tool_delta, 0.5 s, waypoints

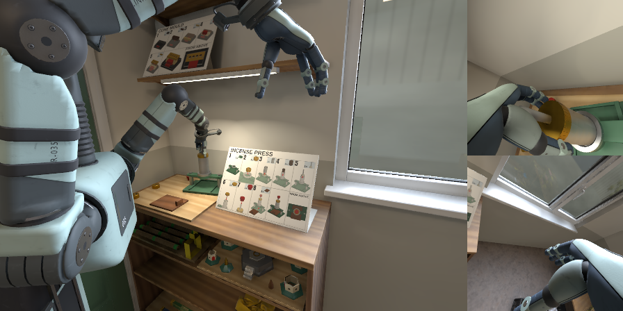R 92 -4 383, 0 100 0, 97 0 23, 81, tips 13 -10 103, 18 89 104, 3 90 105, -11 90 102. L -175 293 1124, 1 100 -1, 34 -1 -94, 67, tips 12 0 105, 20 -79 105, 5 -79 106, -9 -33 55. Base. Camera 507, -1 26 96, 100 5 0

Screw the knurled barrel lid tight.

R501499500500500500500 L497498500501500471501t500500500i500500500m500499500r500500500 B500500500
